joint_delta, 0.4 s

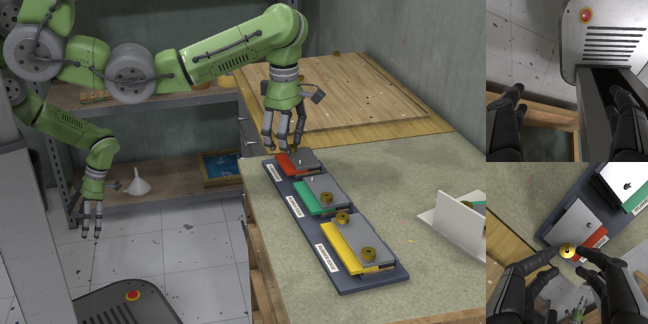R joints 22 -32 87 53 128 138 -101, 423 -338 927, 0 0 -100, -90 -44 0, 27, tips 19 -22 147, 18 22 147, -18 21 147, -18 -21 147. L joints -6 -21 -11 80 157 87 -111, 59 189 552, -42 0 -91, 0 -100 0, 126, tips 18 74 147, 18 -74 147, -18 -74 147, -18 74 147. Torso joints 744. Base. Camera -165 -1153 1465, 44 74 -50, 85 -53 -5

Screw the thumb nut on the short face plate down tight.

R522488507499508489001499t500500500i500499500m500500500r500500500 L500503499494502495502500 T502 B500500500
